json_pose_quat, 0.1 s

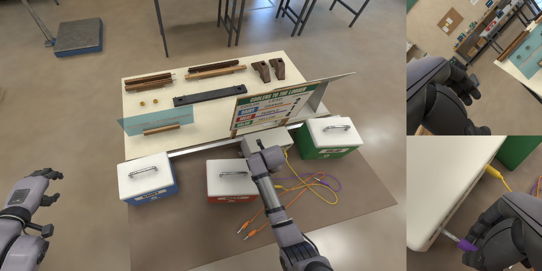R 454 -360 833, 10 35 -93, 5 -94 -34, 8, tips 14 34 125, 21 58 126, 5 56 126, -12 43 56, -28 40 51. L 490 394 1075, 38 8 -92, -92 17 -36, 40, tips 15 -19 124, 23 -75 126, 5 -74 125, -13 -75 122, -34 -75 110. Base. Head -15 60. Camera 224 -17 1659, 48 -13 -87, -26 -97 0
{"right": {"position": [0.454, -0.360, 0.833], "rotation": [0.175, -0.983, -0.018, -0.056], "gripper": 0.008, "thumb": [0.014, 0.034, 0.125], "index": [0.021, 0.058, 0.126], "middle": [0.005, 0.056, 0.126], "ring": [-0.012, 0.043, 0.056], "little": [-0.028, 0.040, 0.051]}, "left": {"position": [0.490, 0.394, 1.075], "rotation": [0.173, -0.637, 0.745, -0.094], "gripper": 0.040, "thumb": [0.015, -0.019, 0.124], "index": [0.023, -0.075, 0.126], "middle": [0.005, -0.074, 0.125], "ring": [-0.013, -0.075, 0.122], "little": [-0.034, -0.075, 0.110]}, "base": [0.000, 0.000, 0.000], "head": [-0.261, 1.048]}

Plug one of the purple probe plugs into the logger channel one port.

{"right": {"position": [0.462, -0.360, 0.834], "rotation": [0.174, -0.983, -0.018, -0.056], "gripper": 0.000, "thumb": [0.016, 0.052, 0.119], "index": [0.020, 0.048, 0.123], "middle": [0.005, 0.048, 0.122], "ring": [-0.012, 0.042, 0.056], "little": [-0.027, 0.039, 0.051]}, "left": {"index": [0.023, -0.074, 0.126], "ring": [-0.014, -0.074, 0.122]}}
